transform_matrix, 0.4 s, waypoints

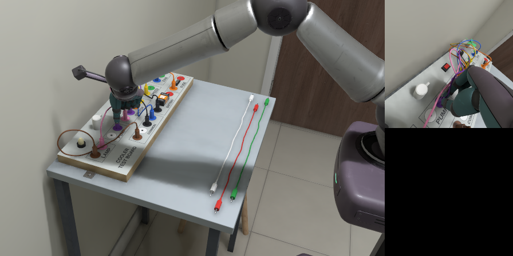R 718 11 883, 14 3 -99, 26 -97 1, 0, tips 15 37 124, 17 52 126, 6 43 64, -9 41 57, -22 41 52. Base. Camera 288 787 1534, 22 -76 -61, -94 -32 7
matrix: 0.955 0.261 0.143 0.718 0.259 -0.965 0.032 0.011 0.146 0.006 -0.989 0.883; gripper: 0.000; thumb: 0.015 0.037 0.124; index: 0.017 0.052 0.126; middle: 0.006 0.043 0.064; ring: -0.009 0.041 0.057; little: -0.022 0.041 0.052
base: 0.000 0.000 0.000

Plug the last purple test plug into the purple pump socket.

matrix: 0.956 0.261 0.137 0.716 0.259 -0.965 0.033 0.010 0.141 0.003 -0.990 0.865; thumb: 0.016 0.049 0.121; index: 0.019 0.040 0.121; middle: 0.006 0.044 0.064; little: -0.021 0.041 0.052
base: -0.001 0.000 0.000
